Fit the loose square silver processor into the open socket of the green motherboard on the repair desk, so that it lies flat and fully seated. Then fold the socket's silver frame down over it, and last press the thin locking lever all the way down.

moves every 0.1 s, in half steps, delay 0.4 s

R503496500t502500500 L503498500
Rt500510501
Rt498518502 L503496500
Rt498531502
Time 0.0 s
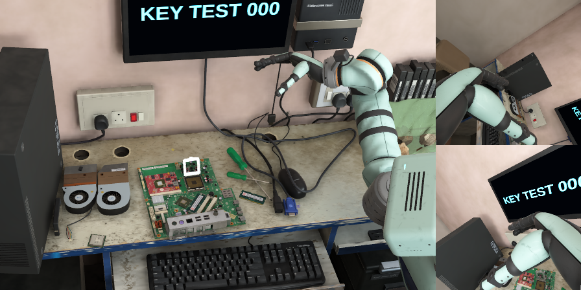C543 R542696515413534465463500593081t513490603i518589604m503590605e609729560 L551740391483483597596476513081t513510603i518411604m503411605e611800319

Rt499531499
Rt503533494
Rt505531489
Rt506529485
Rt506525481
Rt505521481
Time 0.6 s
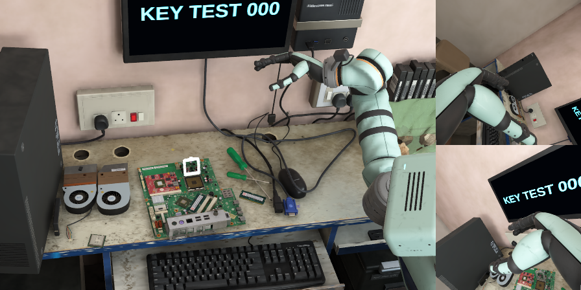C543 R542696515413534465463500593055t512522605i518589604m503590605e609729560 L551739391483483597596476513081t513510603i518411604m503411605e611800319

Rt504517483
Rt503510489
hold
Rt503502497
hold
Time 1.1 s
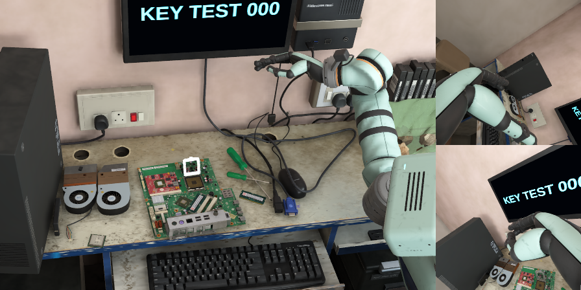C543 R542696515413534465463500593014t520563582i518589604m503590605e609729560 L551739391483483597596476513081t513510603i518411604m503411605e611800319

Rt503501497
R504494498t503501498
R506494500t503501498
Rt503501498
Rt503501498
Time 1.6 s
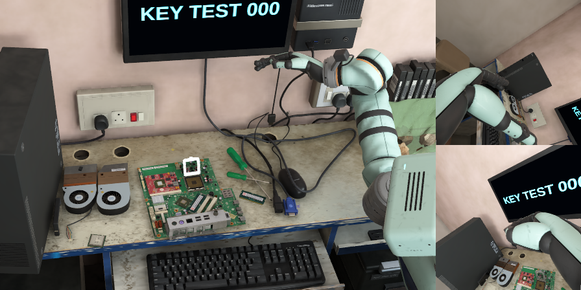C543 R542696515413534465463500593009t526569576i518590604m503590605e609729560 L551739391483483597596476513081t513510603i518411604m503411605e611800319

Rt503500498
Rt504500498
R500498497500498500500t504500498
R498502493501496496500t504501498
R496508486499490492500t503501498e494496498
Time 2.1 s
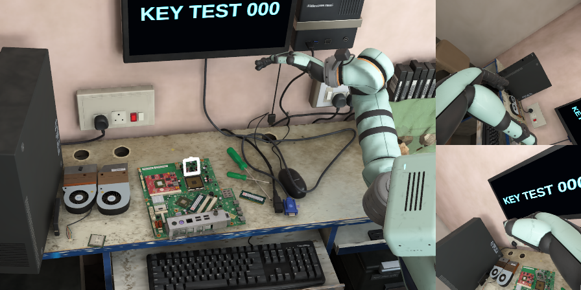C543 R542696515413534465463500593007t531570573i518589604m503590605e609729560 L551739391483483597596476513081t513510603i518411604m503411605e611800319

R490512478499484486500t503501497e495494496
R487516470499480483500e491492495
R481518457496472483500t502500499e486494495
R478516443490464481500e478494494
R469514426482456481500t501500500e464496493
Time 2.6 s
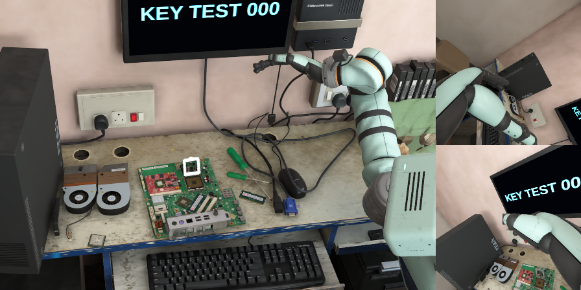C543 R541698512416538461458502591006t537571570i518589604m503590605e609728560 L551739391483483597596476513081t513510603i518411604m503411605e611800319

R461504408466448487500e447504491
R455490397450446491500e430516489
R449474397431448493500e417530486
R444460406416452493500e411546483
R440450426403456490500e411564481
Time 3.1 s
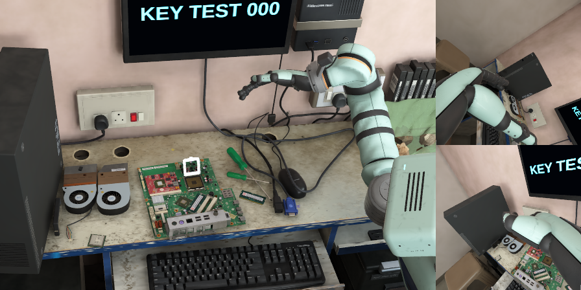C543 R533703493445543428430523567006t539571568i518589604m503590605e601727558 L551739391483483597596476513081t513510603i518411604m503411605e611800319

R435444456388462482500e415578476
R423446494378468473500e419600472
R406458541367474467500e427614465
R395476587360478463500e441626462
R397498628354482463500e453632454
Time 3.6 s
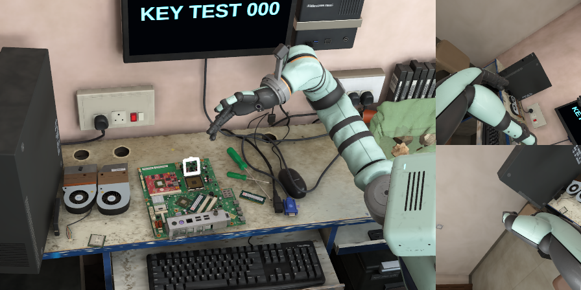C543 R520692471482483403417556506006t539571568i518589604m503590605e578741553 L551740391483483597596476513081t513510603i518411604m503411605e611800319

R409516659348484471500e460632439
R434526679344484481500e465622422
R464538681341484491500t500501499
R487554667338482497500
R494578635345480498500
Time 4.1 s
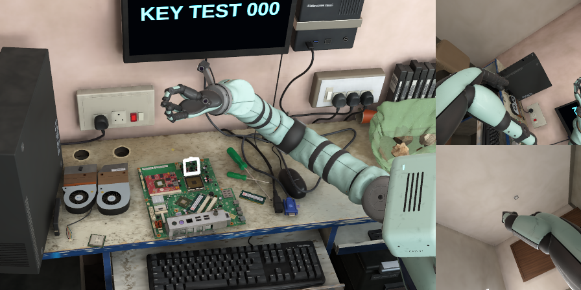C543 R494683494477404483442528424006t539571568i518589604m503590605e563772543 L551740391483483597596476513081t513510603i518411604m503411605e611800318

R485608593355478493500t500500499
R475636544366474487500e464522344
R466650494380470480500e477508353
R463650452393468473500t501500501e487496359
R467640419406464471500e498488371
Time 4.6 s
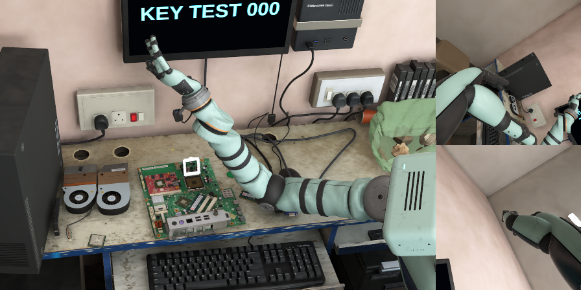C543 R484705544459481589454420462005t539572567i518589604m503590605e553793512 L551739391483483597596476513081t513510603i518411604m503411605e612800319

R477622398421464471500e506484386
R488600392437466472500e510482403
R496582395449470474500e514482420
R501562408459474477500e514484438
R505544425470478482500
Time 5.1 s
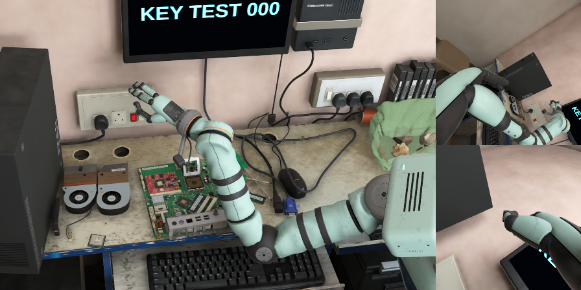C543 R474745532442561555439424520006t540572567i518589604m503590605e551793477 L551739391483483597596476513081t513510603i518411604m503411605e611800319

R506528447479484487500
R505514470488490492500
R504504490
hold
hold
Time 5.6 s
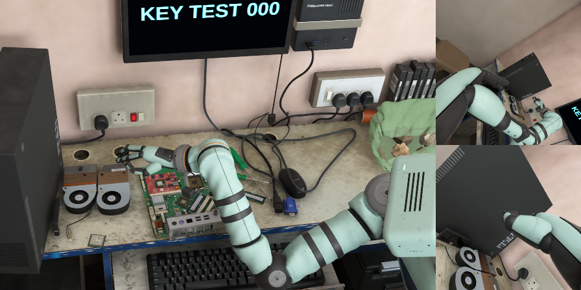C543 R474765505449585512419448527005t540572568i518589604m503590605e555790461 L551740391483483597596476513081t513510603i518411604m503411605e612800319

R502496501
hold
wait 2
R502496504
hold
hold
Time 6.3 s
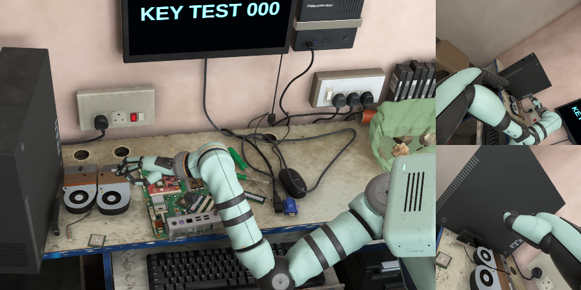C543 R474766502451587507417451527005t540572568i518589604m503590605e555789460 L551739391483483597596476513081t513510603i518411604m503411605e612800319

hold
R497506500497494503500
R490516499498486509500
R481532494498480514500
R469548487500478516500
R458564472504482511500
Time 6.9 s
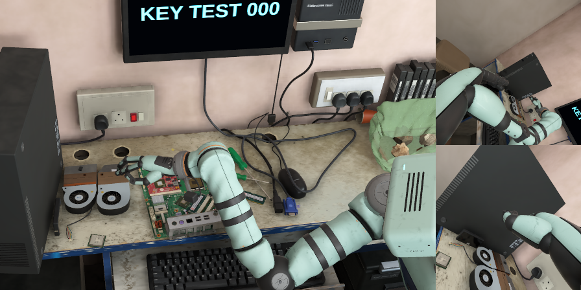C543 R473767502450586506417450526006t540572568i518589604m503590605e555790460 L551739391483483597596476513081t513510603i518411604m503411605e612800319

R453576462507492501500t499500499
R455576461509500484500
R462568467508502470500
R472556478504500461500t500500501
R479546490501498459500
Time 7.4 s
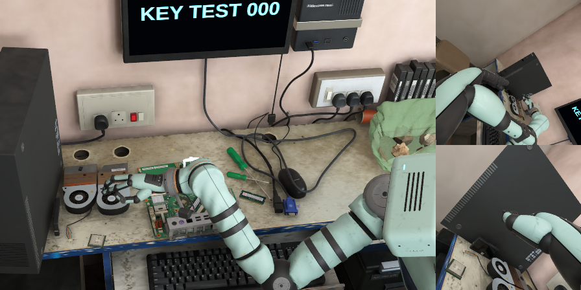C543 R463782496443582500419443512005t540572568i518589604m503590605e559800465 L551739391483483597596476513081t513510603i518411604m503411605e612800319

R489528498499496467500
R494514500499494480500
R499504502499496492500
R502498501500500497500
hold
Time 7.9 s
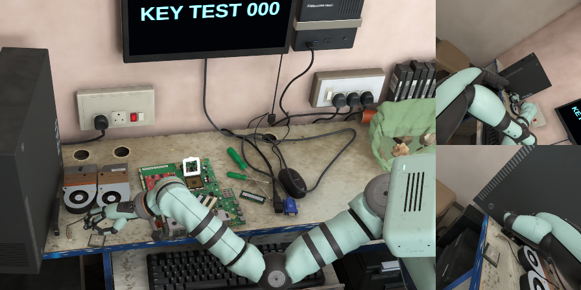C543 R456798491472596502405472509005t540572568i518589604m503590605e554793467 L551740391483483597596476513081t513510603i518411604m503411605e612800319

hold
R500512503
R497526503500498500500
R496532502
R497534503
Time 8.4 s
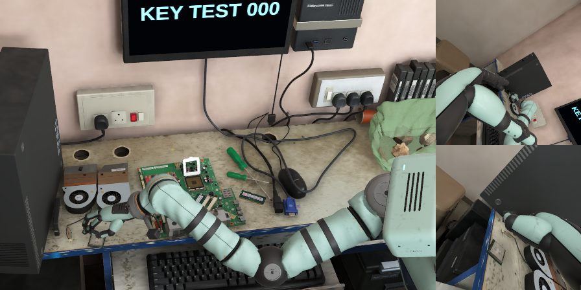C543 R456799491476597502403476508005t540572568i518589604m503590605e552791468 L551739391483483597596476513081t513510603i518411604m503411605e612800319

R500526503
R503516500
R508506499
R513502501500498500500
R517498504500490500500
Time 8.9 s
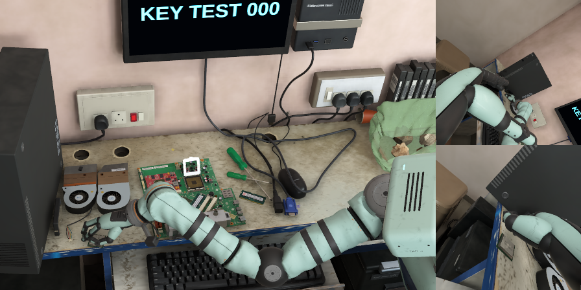C543 R455808492476597502403476507005t540572568i518589604m503590605e554795470 L551739391483483597596476513081t513510603i518411604m503411605e612800319

R523496510500484500500
R525498514499480502500
R525498514500478500500
R524496515498476499500t500500499
R524498518498476499500
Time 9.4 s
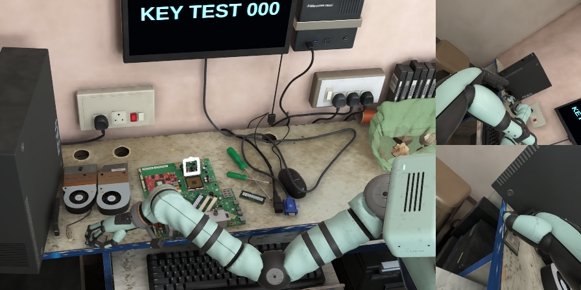C543 R459809492476597500403476499005t540572568i518589604m503590605e555797470 L551739391483483597596476513081t513510603i518411604m503411605e612800319

R523498520500478500500e494496510
R523496520500478500500
R521496518498476499500
R521496518498476499500
R521496521500478500500
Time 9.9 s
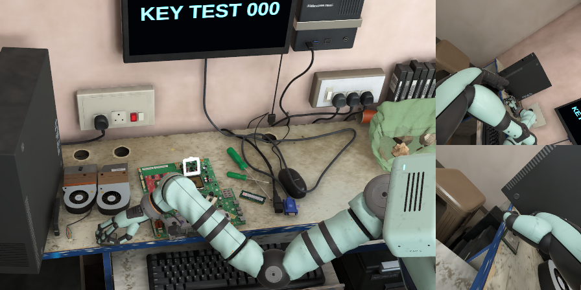C543 R464809496476597495405475480005t540572567i518590604m503590605e555798472 L551739391483483597596476513081t513510603i518411604m503411605e612800319

R518496521500478500500i500499500
R512490516501482498500
R506480508500488497500
R500464503
R496450499
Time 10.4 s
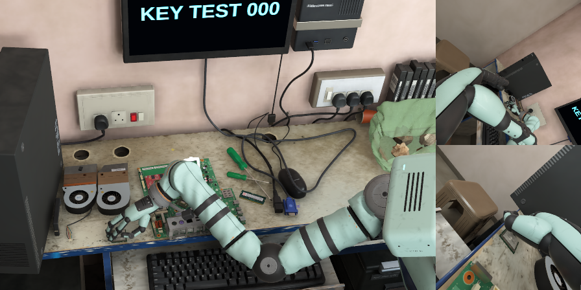C543 R470809501477597490412475459005t540572567i518589604m503590605e553797477 L551739391483483597596476513081t513510603i518411604m503411605e612800319

R494448495i500499501
R495454496
R498472499i500501500
hold
hold
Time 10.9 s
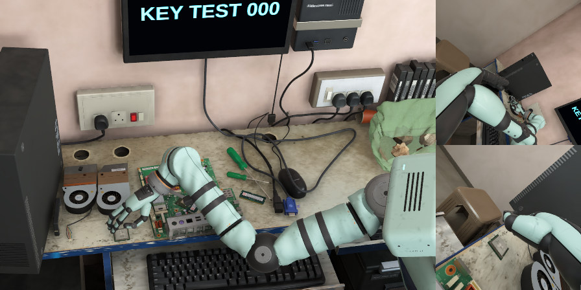C543 R469800502479597488414476455005t540572567i518589604m503590605e549790478 L551739391483483597596476513081t513510603i518411604m503411605e612800319

hold
R503494500 L502500501e507490485
R503492500499500502500e491504495 L500510500e524470457
R503492500e484512491 L498522499e530462444
Re477518490 L498530499501500498500e525466447
Re472520489 L500530500e518472455
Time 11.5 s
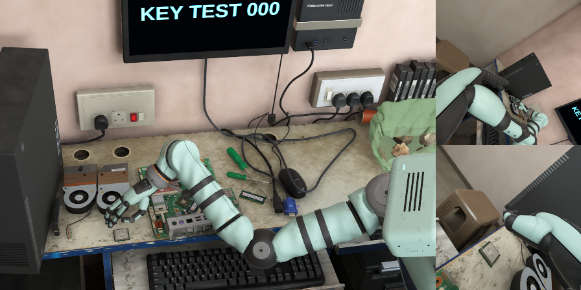C543 R469796501479597488414476455006t540572567i518589604m503590605e548788478 L551740391483483597596476513081t513510603i518411604m503411605e612799317

R502496501e472518489 L502526501e513476464
R502496501e478514492 L504518501e511478472
R503496503e484512497 L507508501e511476481
Re493508502 L510498504499500502500e513472488
Le508480494
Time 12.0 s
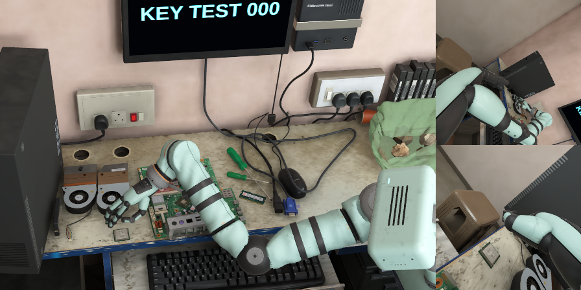C543 R469796501479597488414476455006t540572567i518589604m503590605e542792474 L550748391483483597596475513081t513510603i518411604m503411605e619790304

hold
hold
L500498500
Rt501499499
Rt503497503m500497500
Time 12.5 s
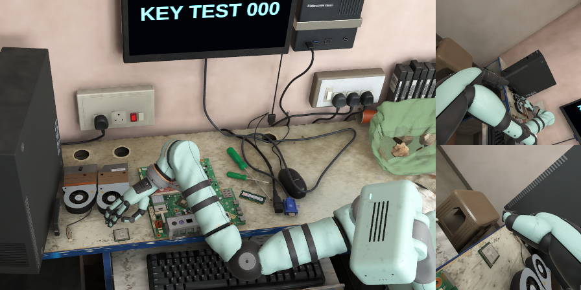C543 R469796502478597488414475455006t540572567i518589604m503590605e540793473 L551749391483483597596476513081t513510603i518411604m503411605e622784300

Rt508482519i498500500m500480498
Rt497450537i496500500m500457484
Rt476431534i496500500m501453463
Rt467443520i497500500m502470463
Rt475460502m501489476
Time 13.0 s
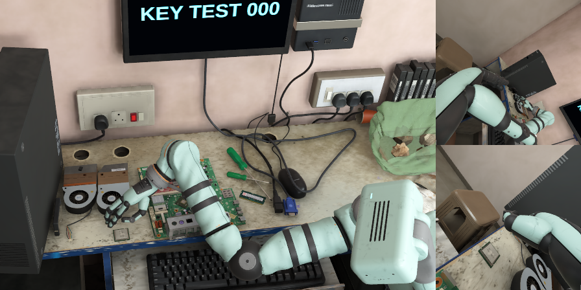C543 R469796501479597488414476455006t541570569i518589604m503588605e540793473 L551749391483483597596475513081t513510603i518411604m503411605e622784300

Rt490479496
Rt494489497m500499495
Rt496500500i500498501
R500496497499506502500t497507499i500493502
R498494493496512505500t499512495i500489497
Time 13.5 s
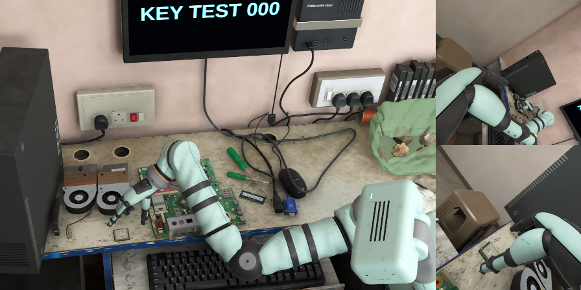C543 R469796501479597488414476455054t518497606i513589604m505537566e540793473 L551749391483483597596475513081t513510603i518411604m503411605e622784300

R496492486492522506500t499512489i500488492
R494492482488534505500t500510487i500491488
R493490481485544505500t499504493i499496491
R494486482483548507500t499503496i499497494
R495484488485550505500t500503500i500497500
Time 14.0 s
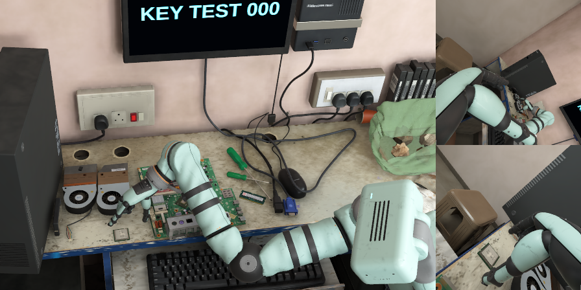C543 R468796500476596487412473461044t513501602i513578605m505537562e541796471 L551749391483483597596475513081t513510603i518411604m503411605e622784300

R495484493486552501500t500501499i500499499
R497484497489552498500t500502500i500498500
R500482503490552496500t500506499i501494498m501500498
R502484507491552492500t500509499i501491498m501500497
R502486510492552491500t500498500i500502500m500500501
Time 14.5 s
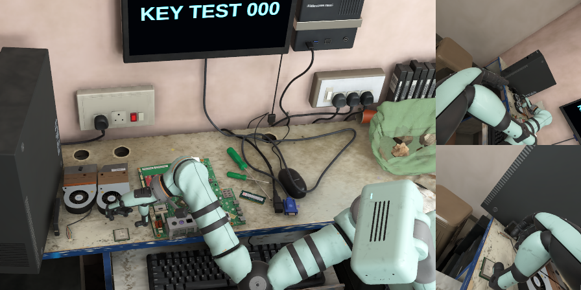C543 R465793496466593487406467506032t513509592i512570594m505537562e547802463 L551749391483483597596475513081t513510603i518411604m503411605e622784300

R501488511494552489500t500495499i500505499
R499492513495552485500
R499498513494550482500i500502499
R499504513496550480500t500499500
R496510510496550478500
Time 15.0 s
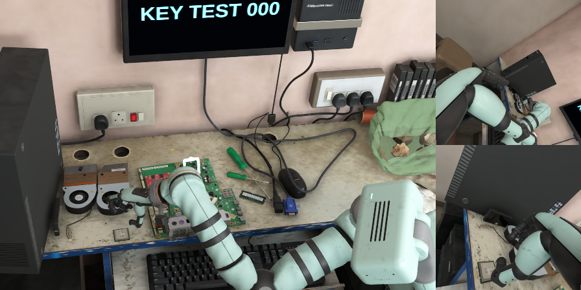C543 R465789497467594494419475553025t513513592i513566592m505537561e548798458 L551749391483483597596475513081t513510603i518411604m503411605e622784300

R493516508496548478500
R492522503496544478500
R492524501496538478500
R494520498496528483500
R497514497496520489500
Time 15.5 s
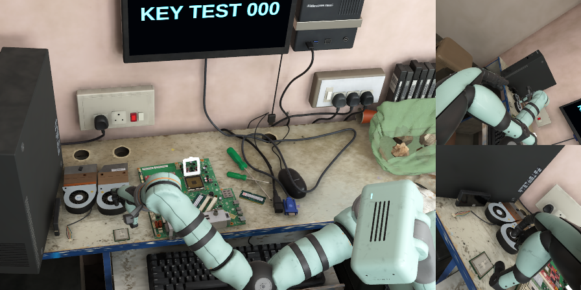C543 R464792500486599502454492589031t513509591i513569591m505537563e543787458 L551749391483483597596475513081t513510603i518411604m503411605e622784300

R500506500
hold
hold
R504506501
R504518501
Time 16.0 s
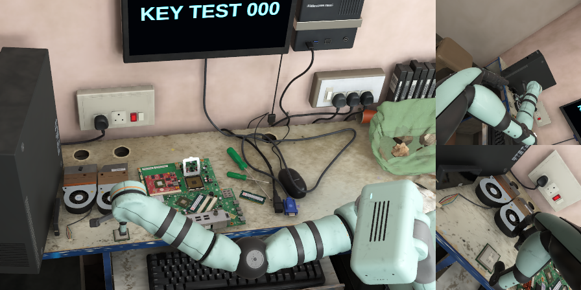C543 R462797499501600500476500597031t513509591i513569591m505537563e539776464 L551749391483483597596475513081t513510603i518411604m503411605e622784300

R506526502
R506532502
R506532502
R503528503499502502500
R503520503
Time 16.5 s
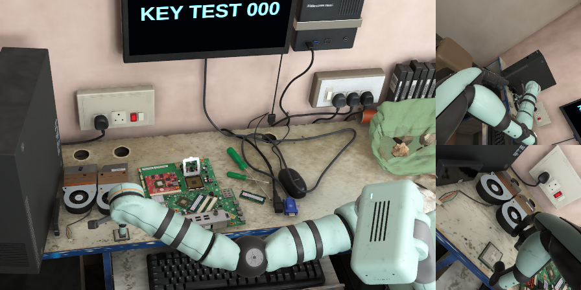C543 R463800499500600500476500597031t513509591i513569591m505537563e540779464 L551749391483483597596475513081t513510603i518411604m503411605e622784300

R504514501500500500500
R503508500
R502504501
hold
hold
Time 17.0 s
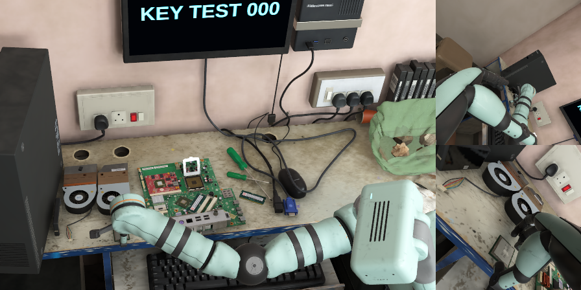C543 R463808500500600500477500597031t513509591i513569591m505537563e541784463 L551749391483483597596475513081t513510603i518411604m503411605e622784300

hold
R503500503t500505499i500495500
R503498503
Rt501505500
Rt501504500i501495500
Ri501495500
